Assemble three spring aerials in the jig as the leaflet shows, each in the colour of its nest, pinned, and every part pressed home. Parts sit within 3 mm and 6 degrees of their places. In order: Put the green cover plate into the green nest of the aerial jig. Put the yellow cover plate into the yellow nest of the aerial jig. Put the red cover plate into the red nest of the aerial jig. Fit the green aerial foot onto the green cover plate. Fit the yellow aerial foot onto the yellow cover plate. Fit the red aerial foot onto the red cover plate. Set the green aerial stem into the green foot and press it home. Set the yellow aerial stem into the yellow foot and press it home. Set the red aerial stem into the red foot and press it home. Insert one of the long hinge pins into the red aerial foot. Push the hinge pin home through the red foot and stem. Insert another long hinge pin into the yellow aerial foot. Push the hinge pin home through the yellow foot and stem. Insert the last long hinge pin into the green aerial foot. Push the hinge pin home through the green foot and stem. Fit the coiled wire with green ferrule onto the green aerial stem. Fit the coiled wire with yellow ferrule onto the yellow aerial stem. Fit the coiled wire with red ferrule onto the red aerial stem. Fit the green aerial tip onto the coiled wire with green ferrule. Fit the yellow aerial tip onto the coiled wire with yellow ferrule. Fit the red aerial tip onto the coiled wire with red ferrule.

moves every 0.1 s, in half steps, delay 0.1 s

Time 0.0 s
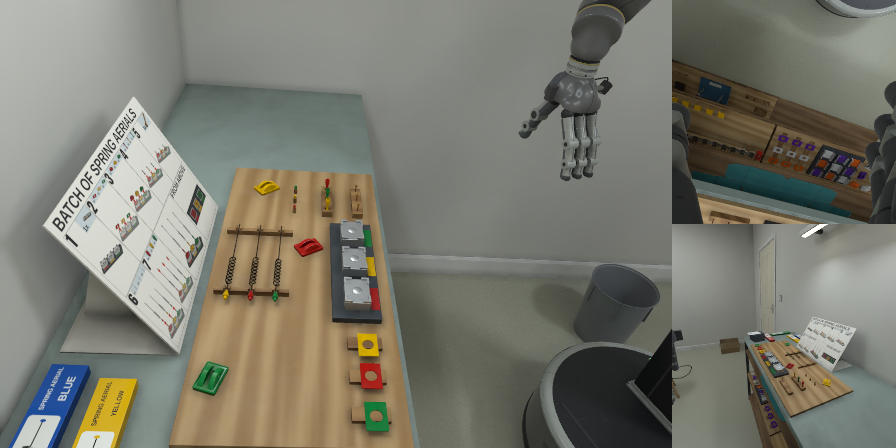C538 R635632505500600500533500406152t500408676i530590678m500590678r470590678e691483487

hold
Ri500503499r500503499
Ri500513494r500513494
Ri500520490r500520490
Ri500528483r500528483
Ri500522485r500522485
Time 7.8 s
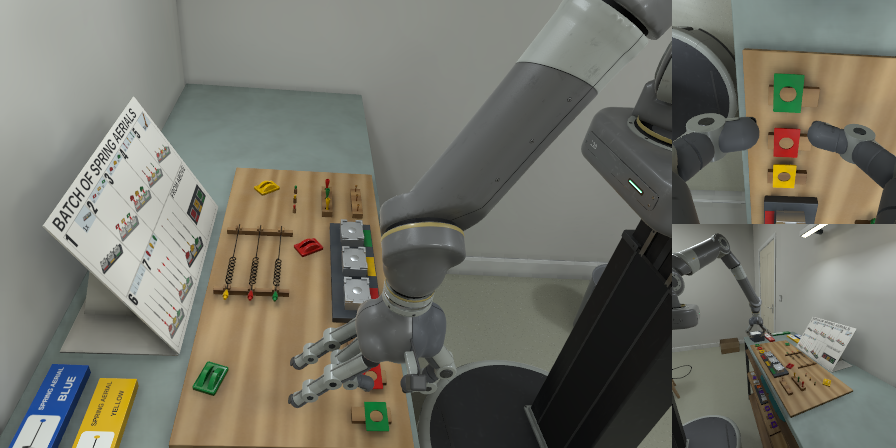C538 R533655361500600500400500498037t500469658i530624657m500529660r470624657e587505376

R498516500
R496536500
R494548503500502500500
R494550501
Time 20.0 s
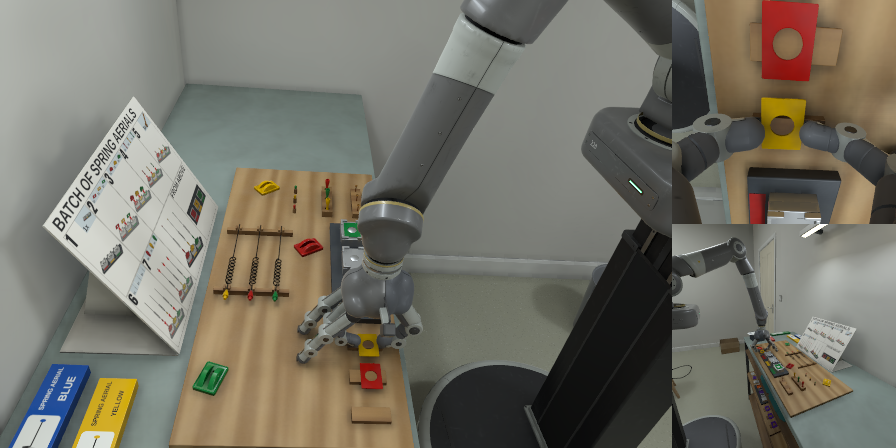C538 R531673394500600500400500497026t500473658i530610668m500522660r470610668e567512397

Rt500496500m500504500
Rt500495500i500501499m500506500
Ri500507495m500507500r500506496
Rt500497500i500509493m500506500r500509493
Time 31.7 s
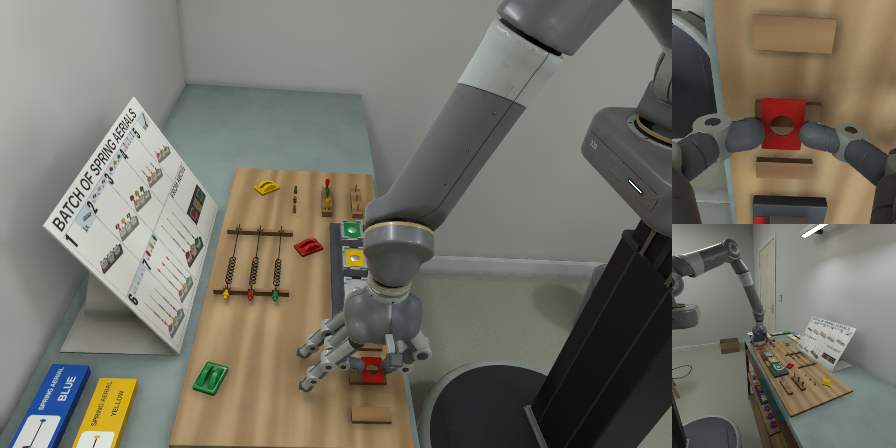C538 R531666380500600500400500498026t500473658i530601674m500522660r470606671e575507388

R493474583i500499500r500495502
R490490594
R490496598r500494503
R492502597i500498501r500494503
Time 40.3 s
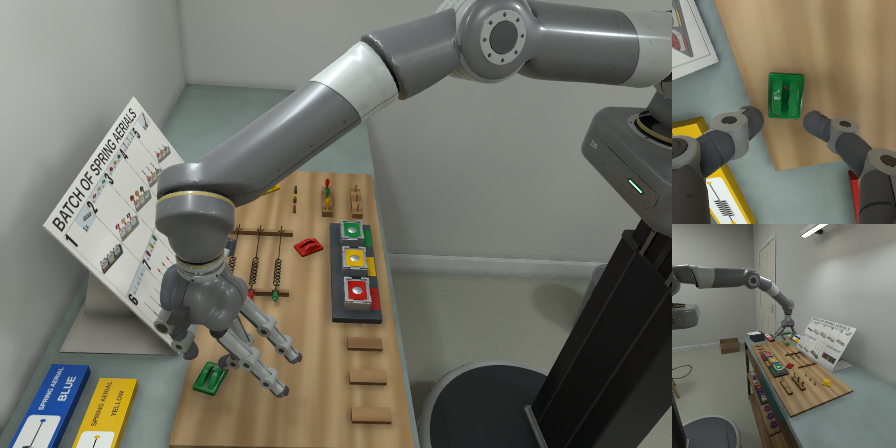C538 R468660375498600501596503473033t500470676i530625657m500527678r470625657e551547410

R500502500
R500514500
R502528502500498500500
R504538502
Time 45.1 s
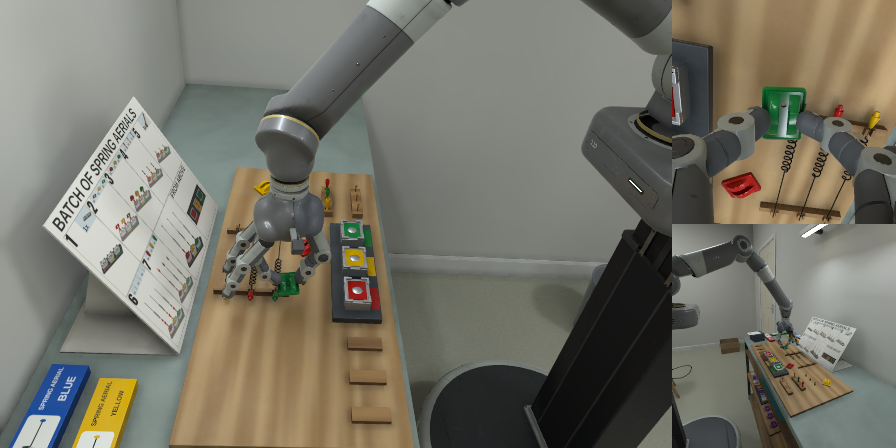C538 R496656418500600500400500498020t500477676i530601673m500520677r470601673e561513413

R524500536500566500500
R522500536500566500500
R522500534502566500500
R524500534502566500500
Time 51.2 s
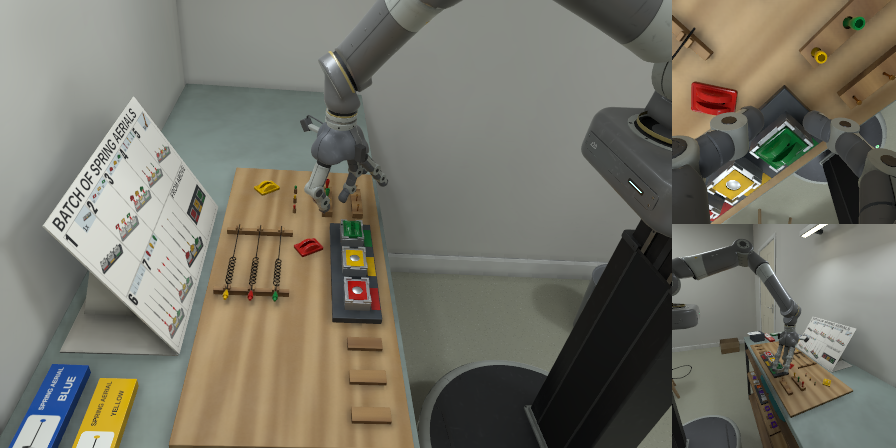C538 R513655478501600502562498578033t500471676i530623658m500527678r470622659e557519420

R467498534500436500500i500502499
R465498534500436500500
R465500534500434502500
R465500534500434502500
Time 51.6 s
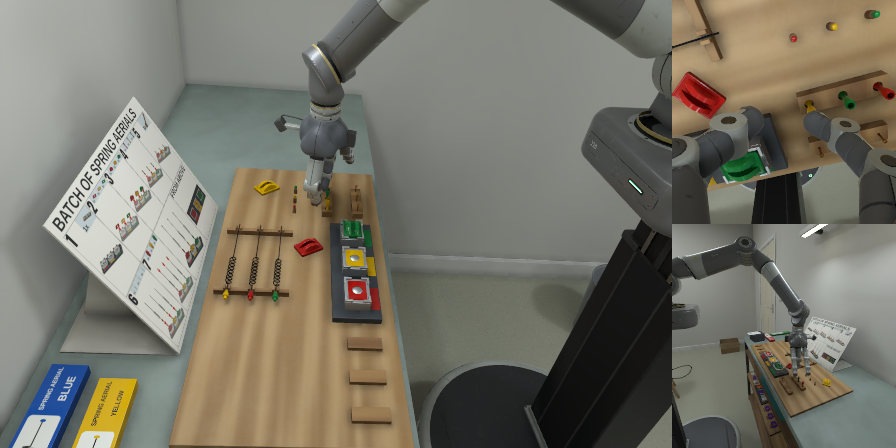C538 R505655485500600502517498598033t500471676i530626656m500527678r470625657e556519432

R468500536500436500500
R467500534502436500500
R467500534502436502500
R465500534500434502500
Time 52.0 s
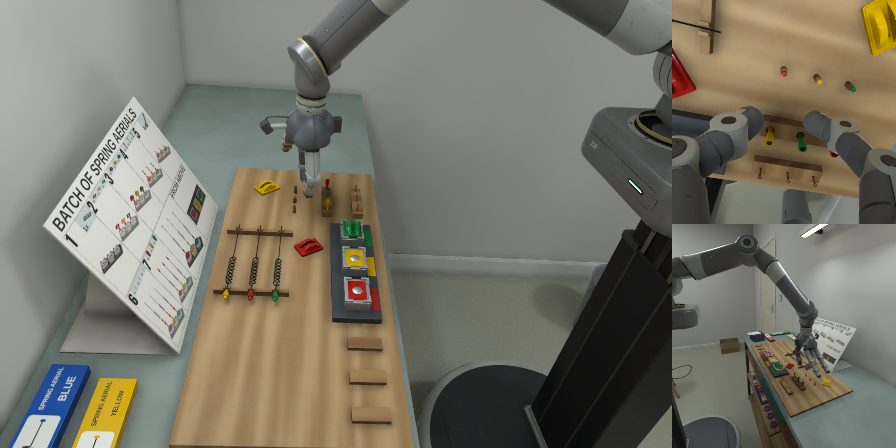C538 R498655492499600503467497594033t500471676i530625657m500527678r470625657e556522442

R468500536500434500500
R466500536500436500500
R465502534500436502500
R467504534500436502500
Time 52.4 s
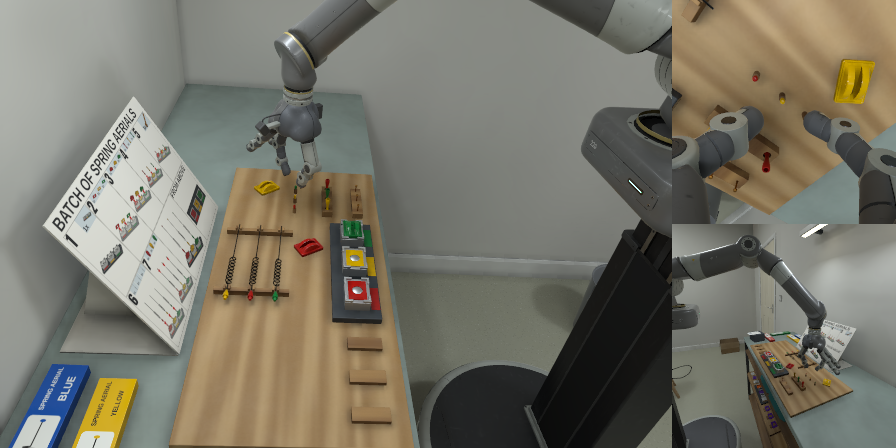C538 R490655500498600502426497567033t500471676i530625657m500527678r470625657e556527454

R467504534500436502500
R467506534500436502500
R467506534502436502500
R469506531502440502500
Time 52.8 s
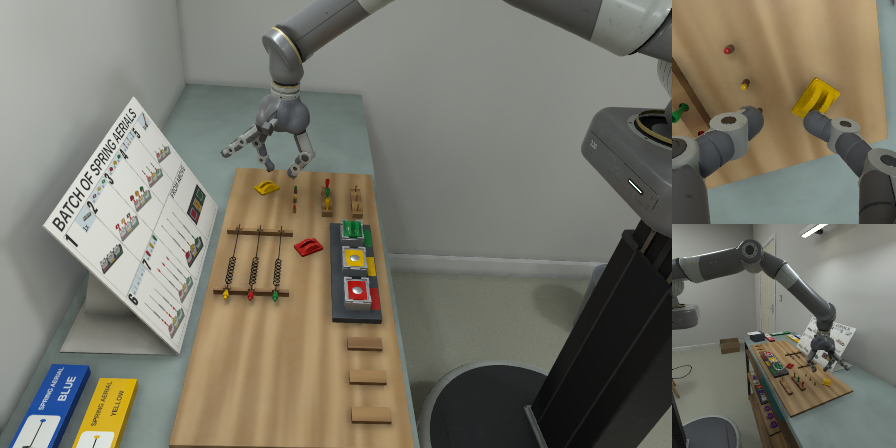C538 R483656507496600500403496523033t500471676i530625657m500527678r470625657e556535464

R475504525500450500500
R482502520500464500500
R491502511500482502500
hold
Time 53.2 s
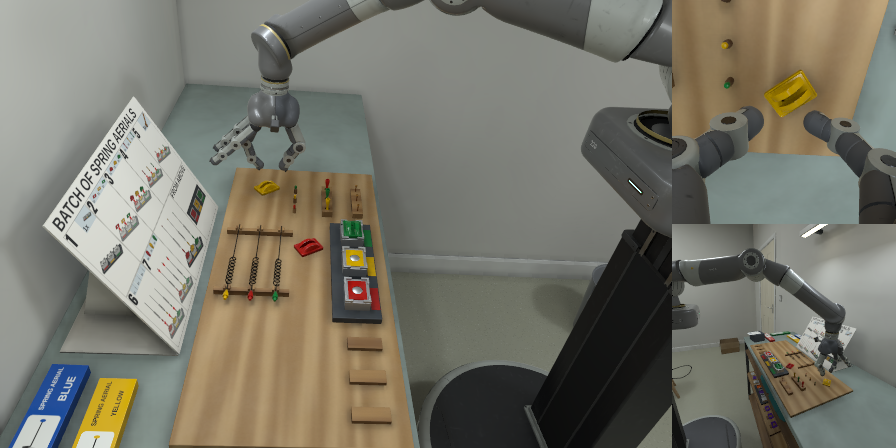C538 R478657513496600500401496490033t500471676i530625657m500527678r470625657e556542469

hold
R500498500
R500496500
R500478500500504500500
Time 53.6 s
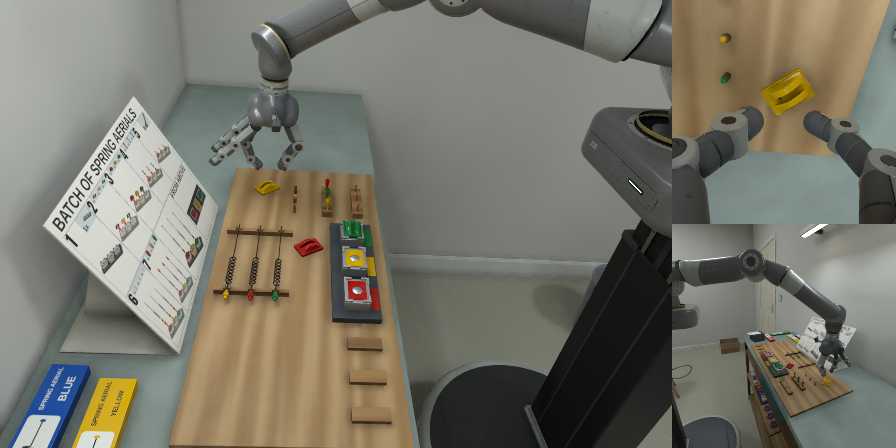C538 R478657512496600500401496489033t500471676i530625657m500527678r470625657e556541469

R498464500500512498500
R498478500500530498500
R496506498498548496500
R496518498498556496500
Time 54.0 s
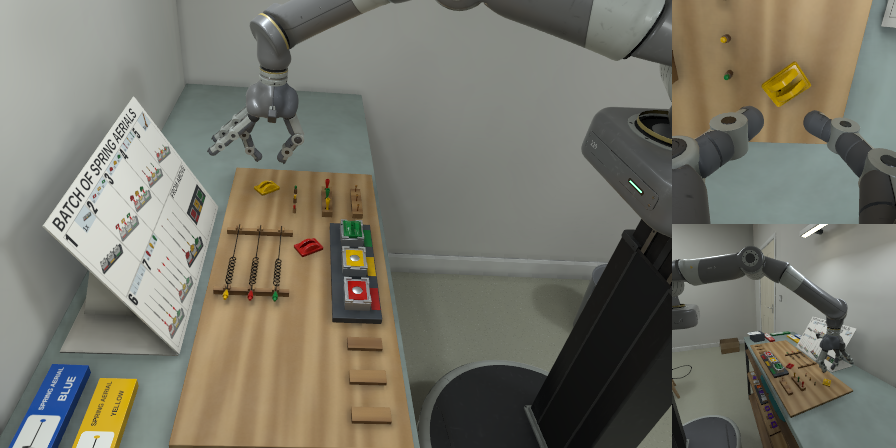C538 R477652512497600500400497506033t500471676i530625657m500527678r470625657e556541467

R496518500498558496500
R496518500500558496500
R496518498500556496500
R494518499498554496500
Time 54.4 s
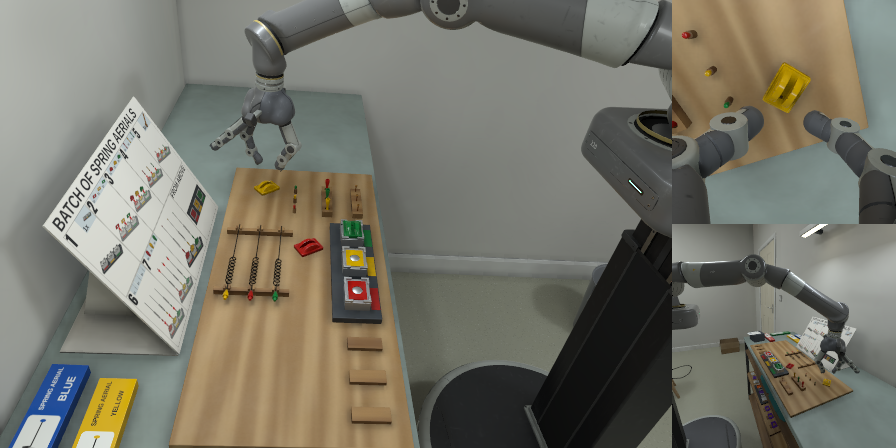C538 R477656512500600500412500548033t500471676i530625657m500527678r470625657e554549466

R496516500498552498500
R498514502500542498500
R498508500500528498500
R498506500500516500500
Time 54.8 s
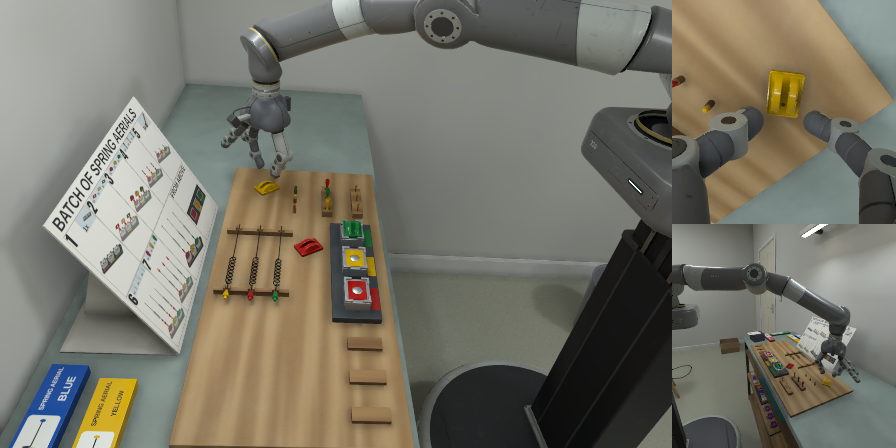C538 R476659512502600498434502576033t500471676i530625657m500527678r470625657e554555467

R500502500
hold
hold
R500514500500494500500
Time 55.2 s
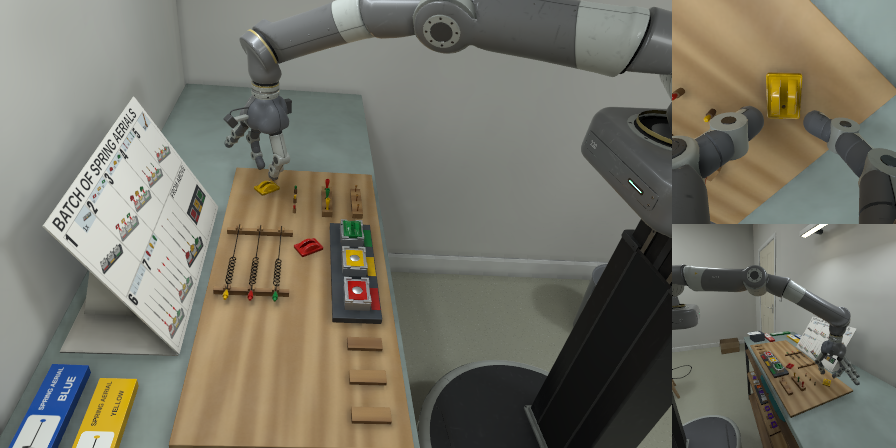C538 R476660512501600498438502579033t500471676i530625657m500527678r470625657e554555467

R500530500500490500500
R500540500
R500538500500496500500
R500530500
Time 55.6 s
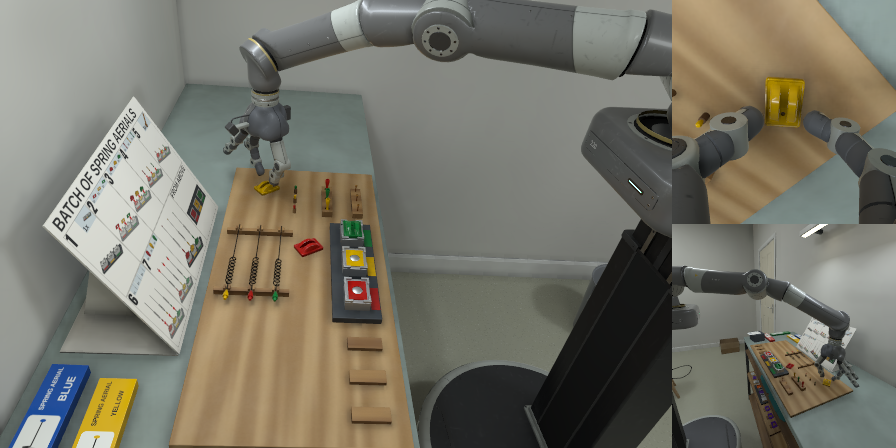C538 R476666512502600498435503576033t500471676i530625657m500527678r470625657e554562468

R500522500
R500512500
hold
hold
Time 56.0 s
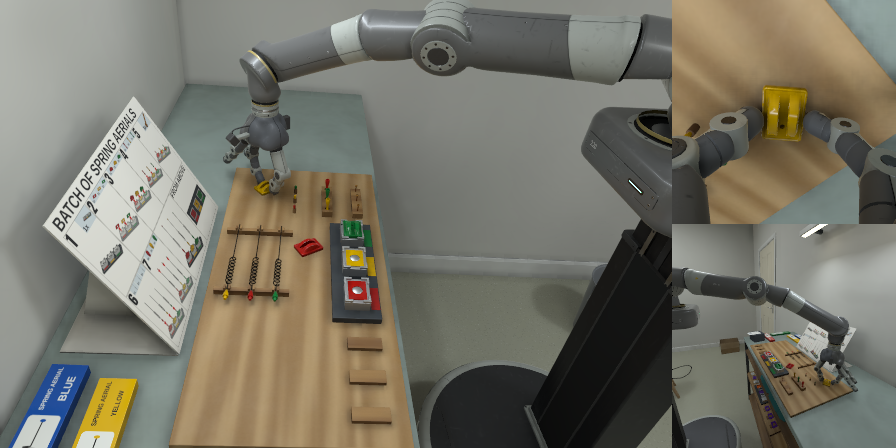C538 R476670512502600498434503575033t500471676i530625657m500527678r470625657e555565469

Rt500503500m500496500
Rt500511500m500489500
Rt500511500
Rt500501500i500499501m500497499
Rt500501498i500495504m500494496r500496504
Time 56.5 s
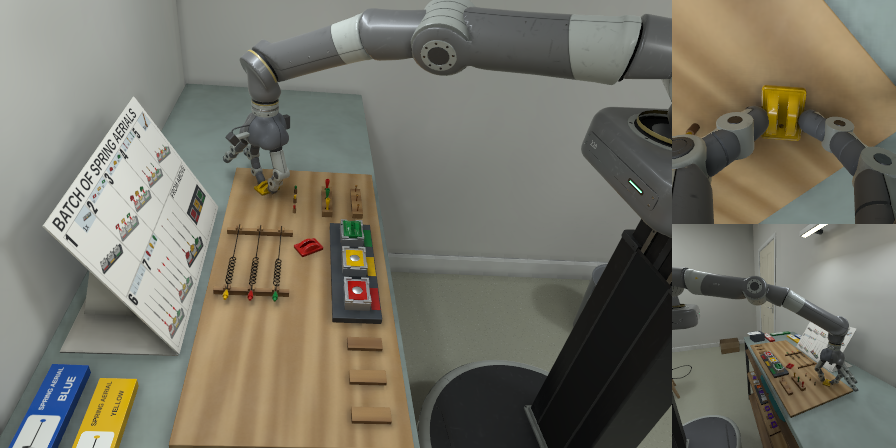C538 R476670512502600498434502575025t500475677i530625657m500523679r470625657e555565469

Ri500492507r500492507
Rt500507498i500492507m500490497r500491507
Ri500492506m500492499r500492506
Ri500494505m500492499r500494505
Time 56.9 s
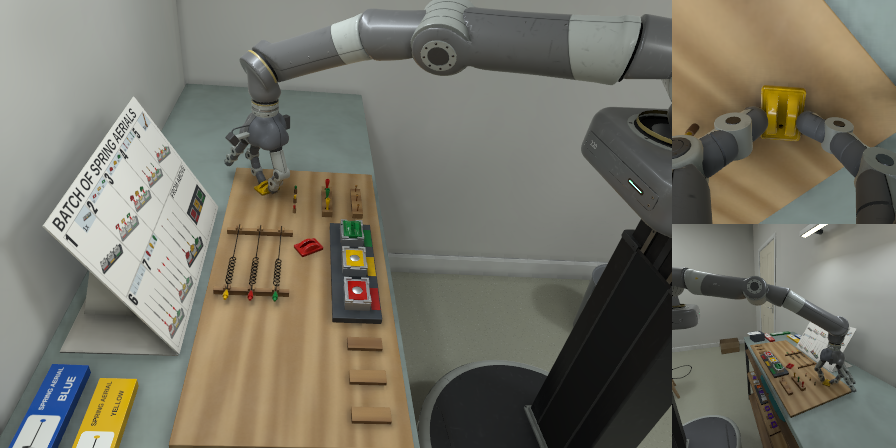C538 R476670512502600498434502575021t500475675i530616665m500520677r470615665e555565469

Ri500495504r500492505
Ri500494504r500493505
Ri500498502r500495503
R502500500r500495503
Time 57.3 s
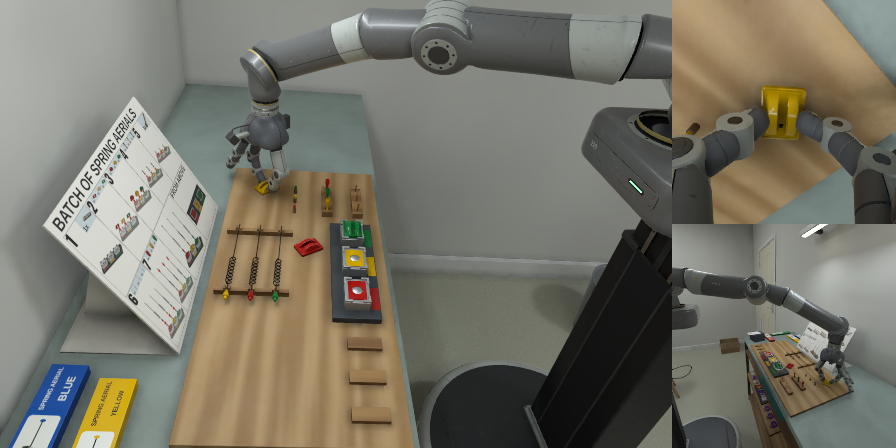C538 R476670512501600498434502575021t500476676i530607671m500520677r470608670e555565468

R502494500
R500476500
R500454498500498500500m500492498r500497501
R508438485500494500500e491420473
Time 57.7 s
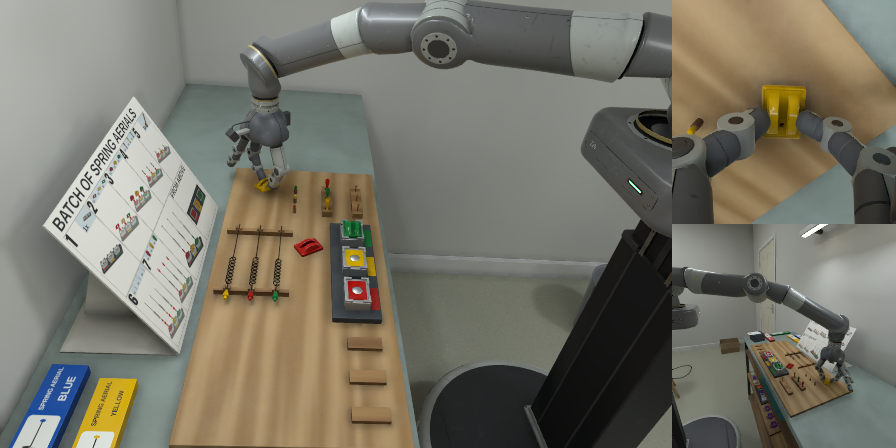C538 R476665512502600498434502575020t500476676i530609670m500520678r470603672e554559467

R521432472500490500500t500504499r500497501e492394459
R533448454500484500500e497392450
R544472439500478500500e502402447
R548488426502474500500e507410449
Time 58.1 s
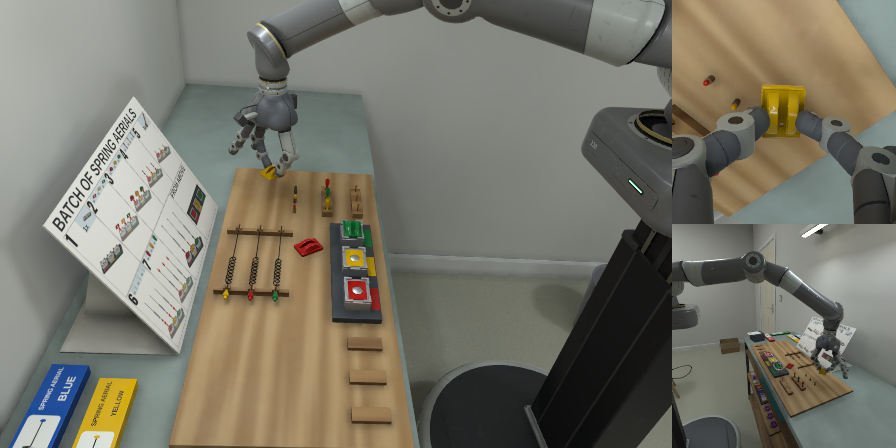C538 R483654503501600498425501566020t500476676i530609670m500520678r470601673e554536457

R554490420502472500500
R560494417500470498500
R560496417500470498500
R558500417500470500500
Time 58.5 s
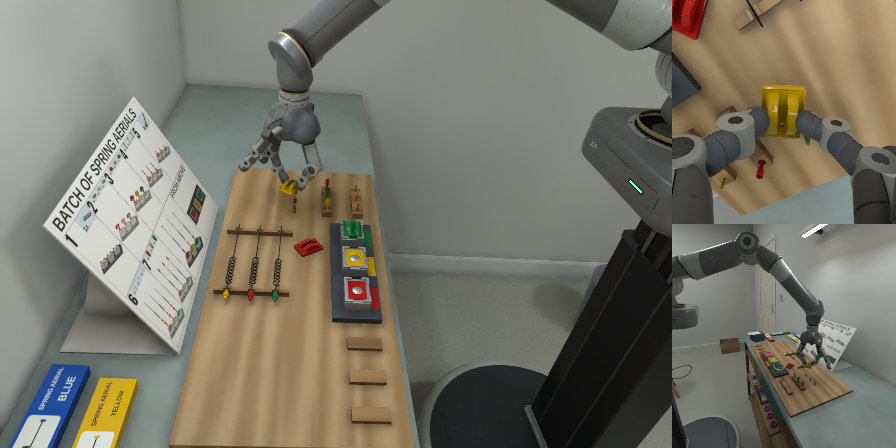C538 R495653485500600500412500548020t500476676i530609670m500520678r470601673e558518447

R558500419500470500500
R559500417500470500500
R558500417500470500500
R558502417500470498500
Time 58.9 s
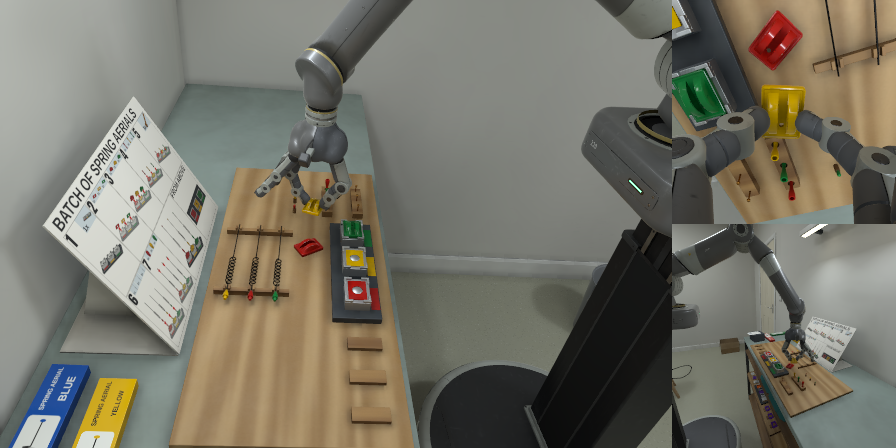C538 R508653468499600500403499526020t500476676i530609670m500520678r470601673e564506440

R558506417500470498500
R556508422500472500500
R554510422500472500500
R547510433500476500500
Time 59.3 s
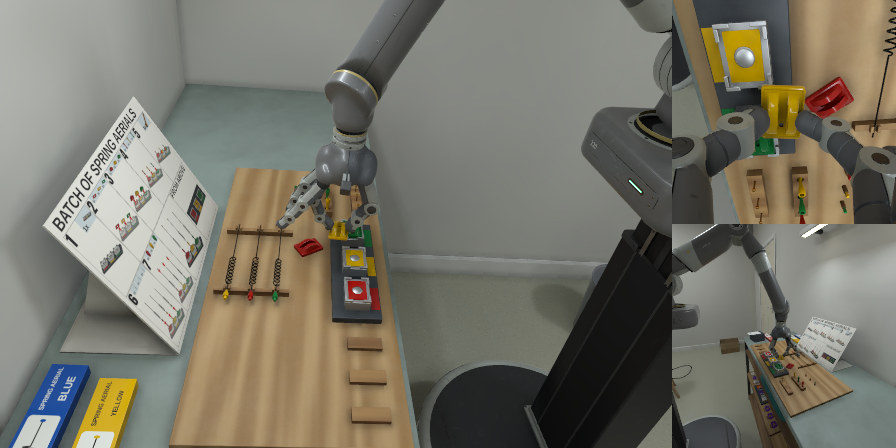C538 R521654450498600500400498504020t500476676i530609670m500520678r470601673e568499434

R535508448500482500500
R521506470498488500500
R511504487
R502500500500500498500
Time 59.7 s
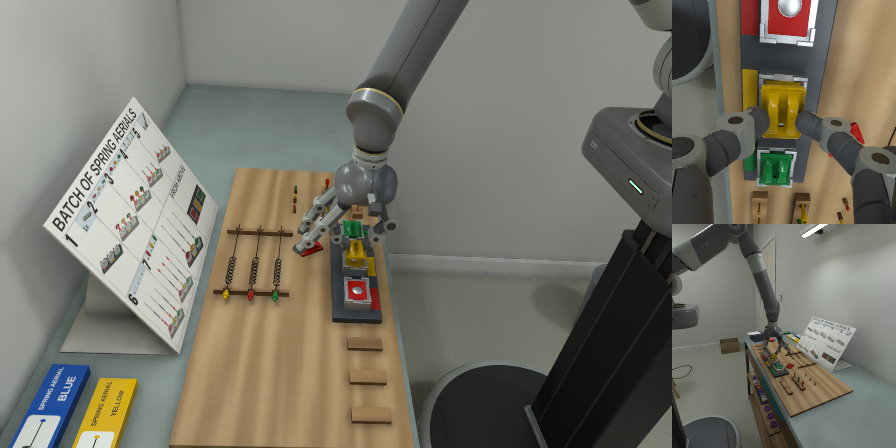C538 R526656442498600500400498494020t500476676i530609670m500520678r470601673e569498432

hold
hold
hold
hold
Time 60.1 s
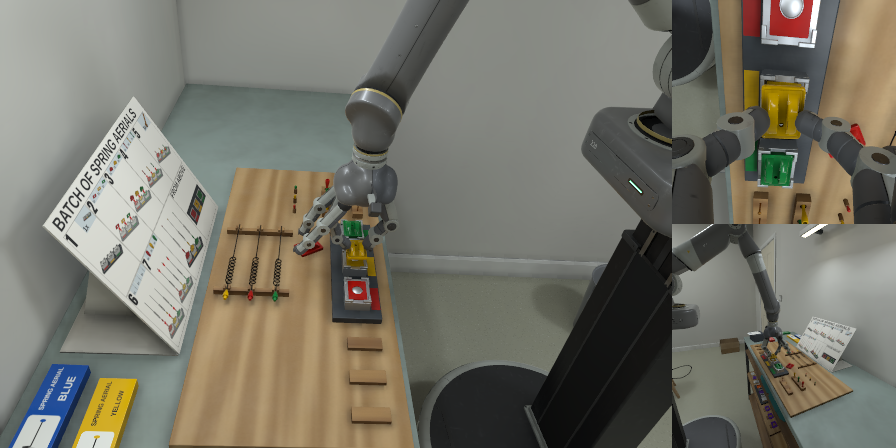C538 R526656442499600500400499494020t500476676i530609670m500520678r470601673e569498431

hold
R502510502497502506500
R504516504493504513500
R505518506493504511500
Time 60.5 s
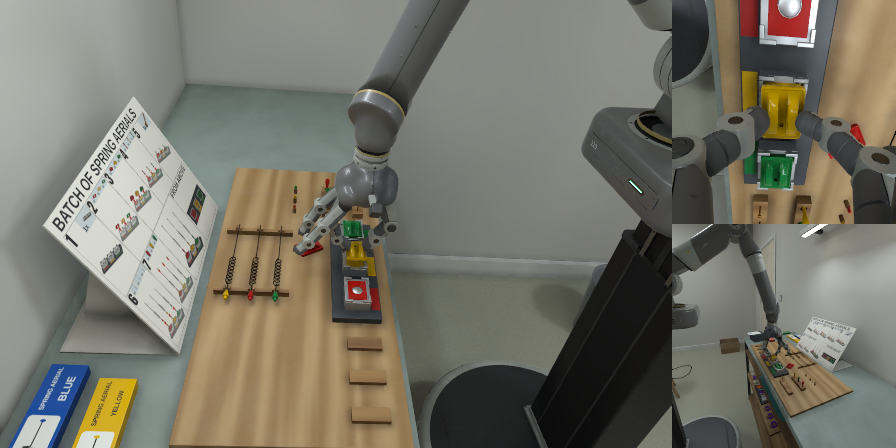C538 R526658443494600498400494496020t500476676i530609670m500520678r470601673e569498436

R502516504
R502514500498500502500m500492497
R500508500
R500504500
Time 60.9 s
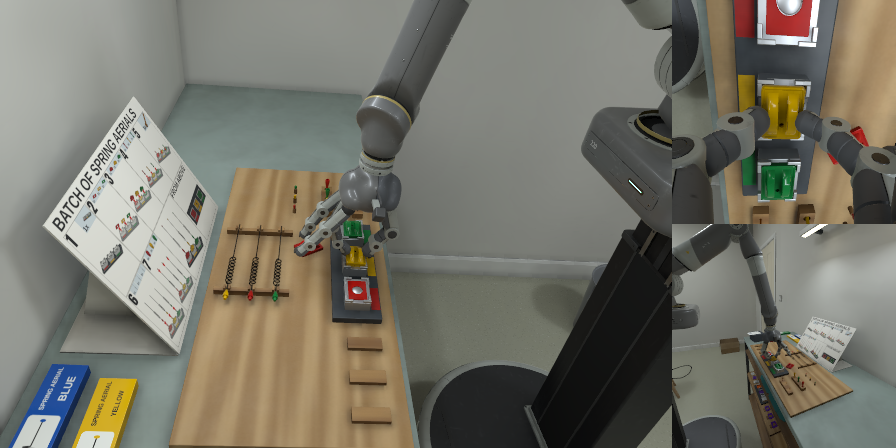C538 R526660443491600496400491497020t500476676i530609670m500520678r470601673e568499441

R498502496500500498500
R497504494505500493500
R498504496509500489500
hold
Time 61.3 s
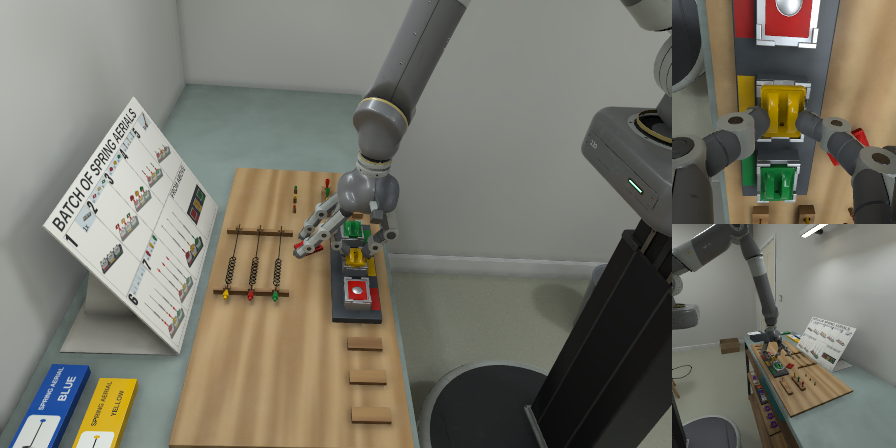C538 R526661443496600499400496497020t500476676i530609670m500520678r470601673e567501434

hold
R500504500
hold
hold
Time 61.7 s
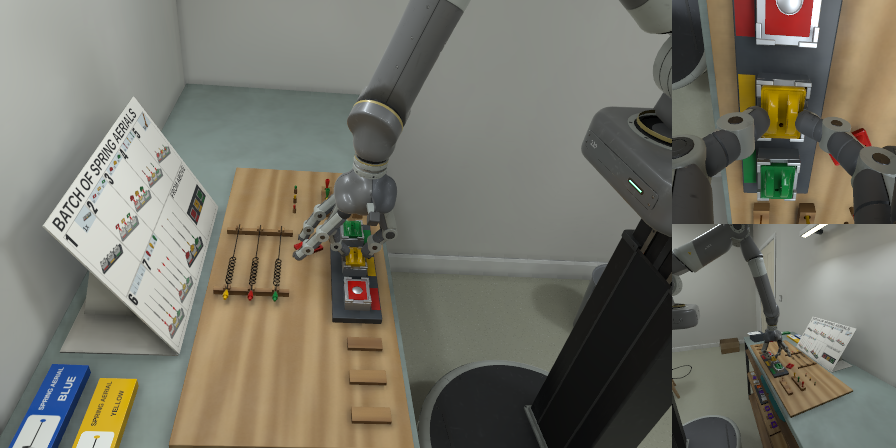C538 R526661443497600500400497497020t500476676i530609670m500519678r470601673e566501433

R500506498t500508498i500503498m500486495r500501500
R500512498t500513496i500502499m500479491r500499501
R500518498i500500499r500497502
R500522498i500498501r500495502
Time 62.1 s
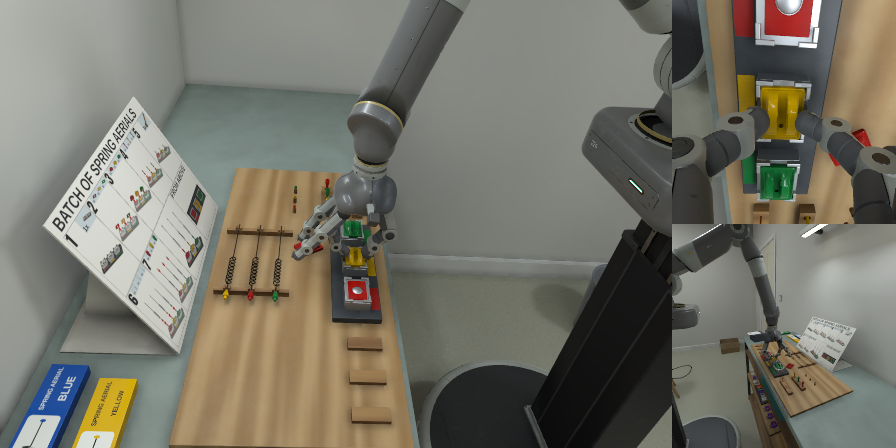C538 R526661443496600500400496497020t500476676i530610669m500519677r470600674e566502433

R502524498500500498500t500514495i500497502m500481493
Ri500493504r500497501
hold
Ri500496502r500498501
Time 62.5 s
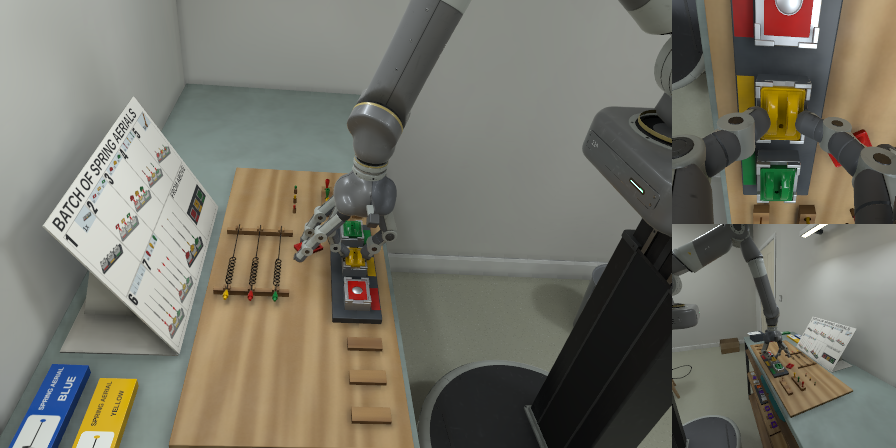C538 R526662443496600500400496497020t500476675i530603673m500519677r470596675e566502433

Rt500513496i500497502
R500516498t500506498i500499500m500491497r500499500
R500506498t500499500i500501499m500500501r500501499
R500502498t500498500i500502499m500502500
Rt500497500m500503500
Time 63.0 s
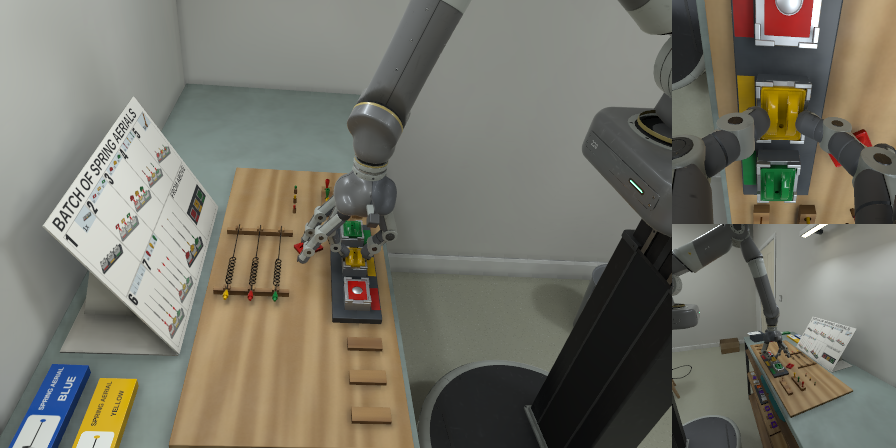C538 R526661443497600500400497497021t500475675i530602673m500520677r470595676e566502433

R498490500500504500500t500496500m500504500
R494466505500508500500t500497500
R481466512500524500500i500505497m500503500r500507497
R466488524500544500500i500512492m500503500r500514493
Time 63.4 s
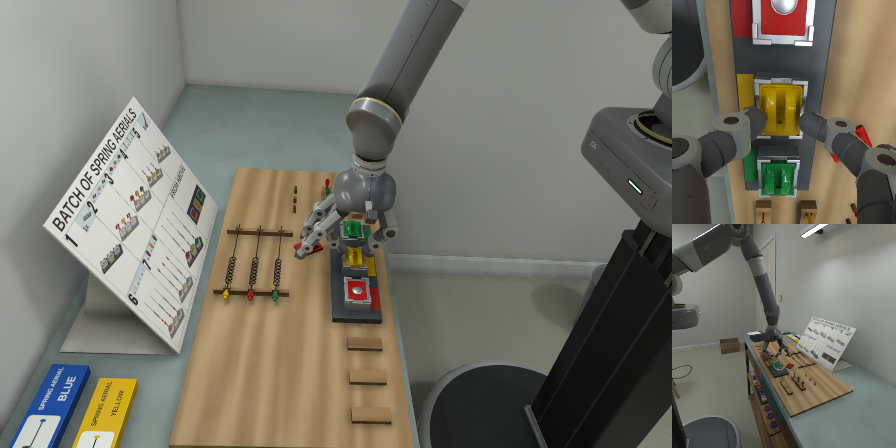C538 R525657443497600500400497502028t500472675i530603673m500524677r470596675e568499431

R457506531500556500500i500513491m500503501r500521488e481526472
R453508531500560500500t500499501i500512491r500519487e479532470
R455506531502560502500i500511491r500514490e479532476
R455504533502560502500r500508493e480532478
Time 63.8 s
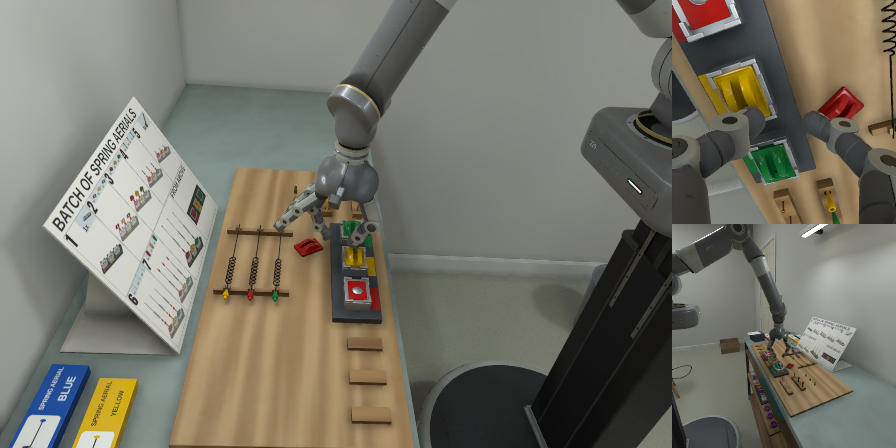C538 R515658450497600501410497544032t500471676i530617663m500527678r470618663e564505426

R457506531500558502500i500505495r500505496
R459508529500556502500i500503498
R464508524502548502500r500504496
R474508519502536502500r500502498
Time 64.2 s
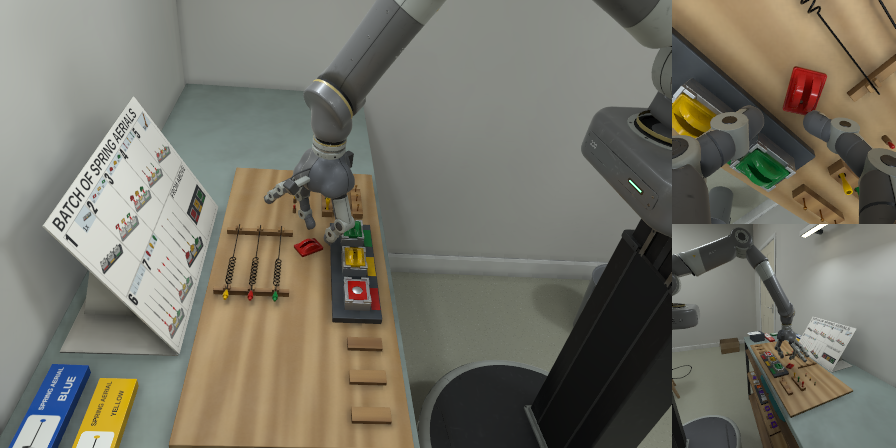C538 R506659456498600503437496578033t500471676i530624657m500527678r470623658e560513422

R483506512500520502500
Rr500503497
R500500502500500500500
hold
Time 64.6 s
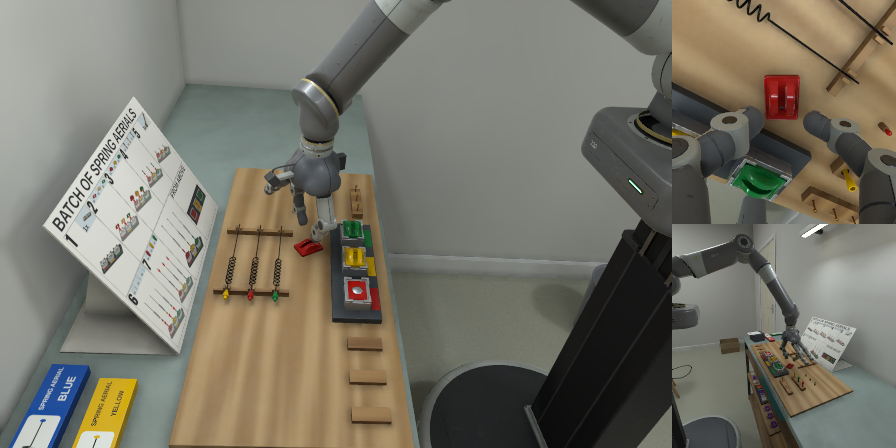C538 R503660458498600503448496585033t500471676i530625657m500527678r470622659e558515421

hold
R500510500
R500524502500496500500
R500534502502494500500
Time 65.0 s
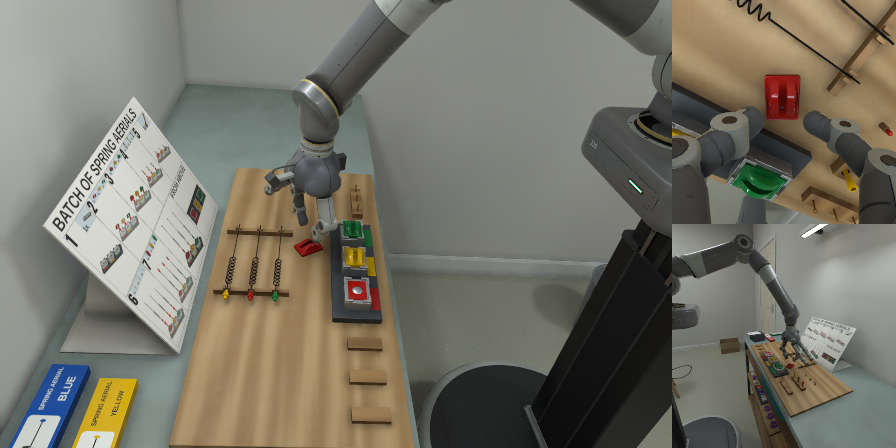C538 R503661458498600504448496585033t500471676i530625657m500527678r470623659e558517422

R498538502
R500534500500498500500
R502526500
R502516500
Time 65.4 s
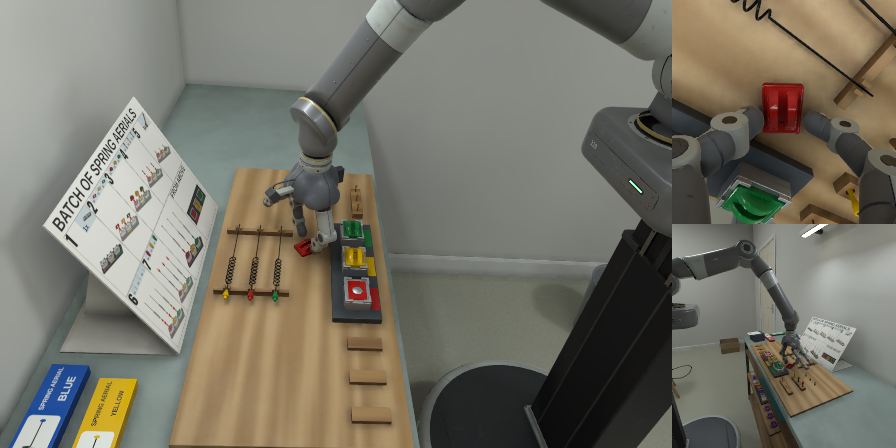C538 R503669458498600504445496583033t500471676i530625657m500527678r470623659e555522423

R500506500
hold
hold
Rt500505500m500495500r500502498
Rt500508500m500492500
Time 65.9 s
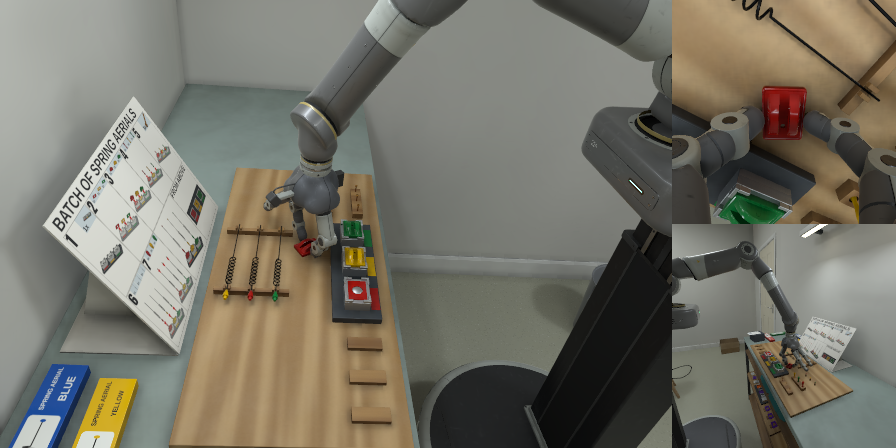C538 R503670458498600504445496583032t500471676i530625657m500527678r470623659e555522423

Rt500504499i500498502m500495499r500501499
Rt500507498i500494505m500493498r500497502
Ri500493506r500494505
Rt500507498i500493506m500493498r500494505
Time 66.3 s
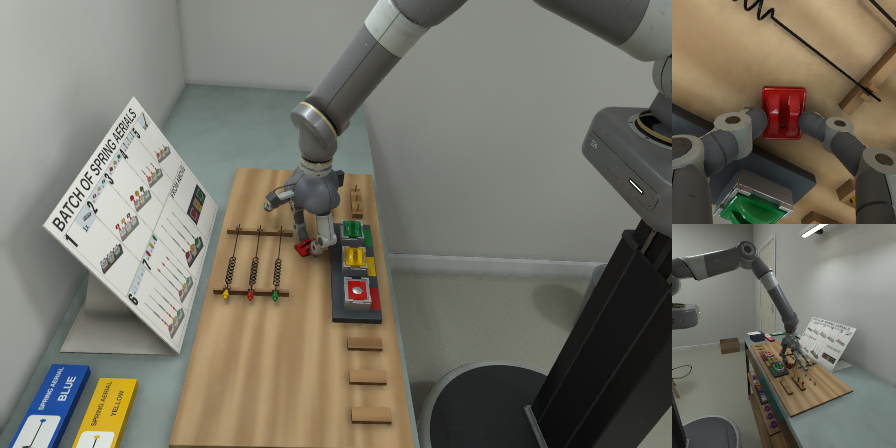C538 R503670458498600504445496583025t500474676i530621660m500522678r470618663e555522423

Ri500492506r500496503
Ri500492506
Rr500498501
Ri500494504r500498501
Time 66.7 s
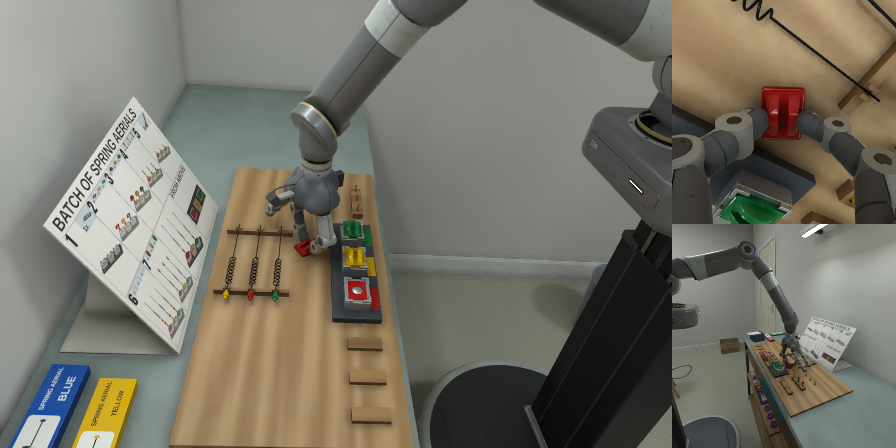C538 R503670458498600504445496583022t500475676i530612667m500520677r470612667e555522423

R500498502r500497502
R500490502r500495503
R500470500i500497501r500495503
R502448496500496500500
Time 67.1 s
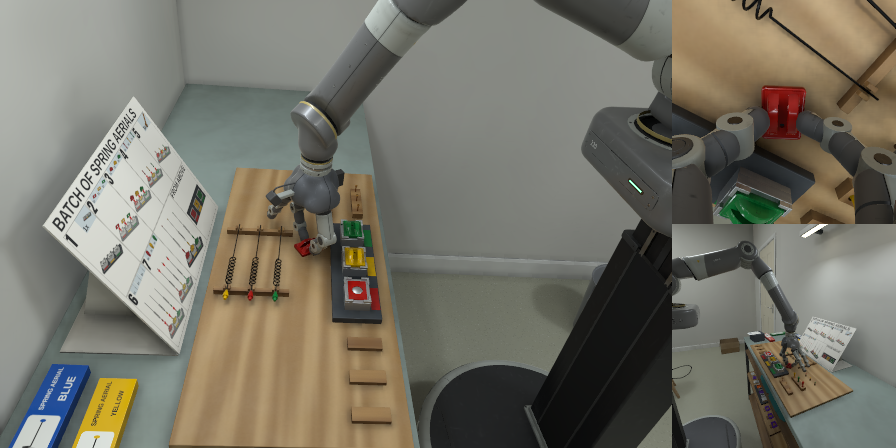C538 R503668459498600504445495583021t500476675i530607670m500520677r470608670e556520423

R512430479500484500500i500497502m500494498r500496502
R526428459500468500500i500495503
R539450433500450498500r500496502
R550476418500438498500i500498501r500496502
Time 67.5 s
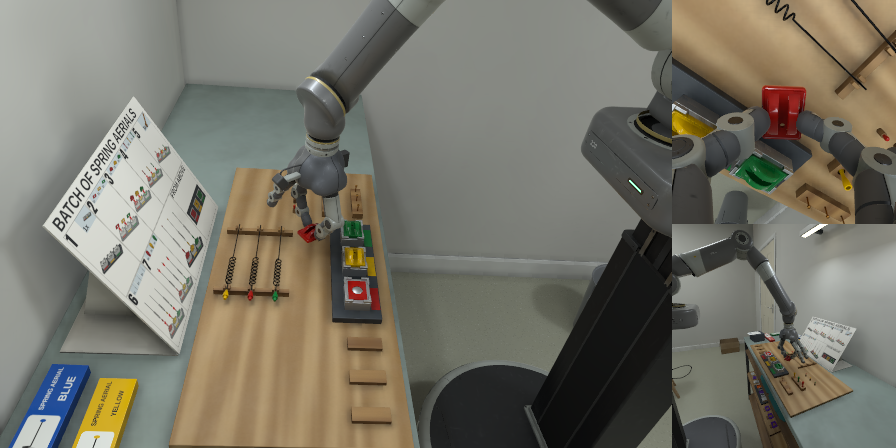C538 R507654452496600504431495572021t500476675i530603673m500520677r470604672e564506420

R551494412498434498500i500499500
R551500410498434496500
R551506414500434496500
R550512418500438498500
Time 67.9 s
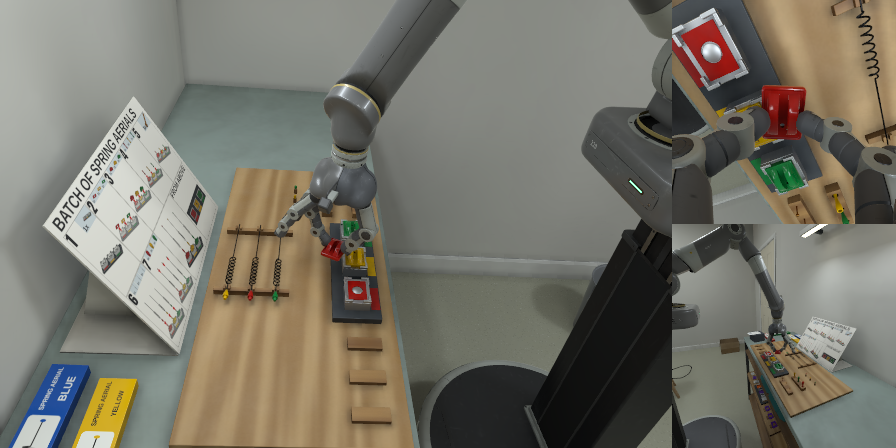C538 R519653433497600501405497530021t500476675i530601673m500520677r470600674e570498417

R537514436500452498500
R526514457500468498500
R514508478498484498500
R505502493
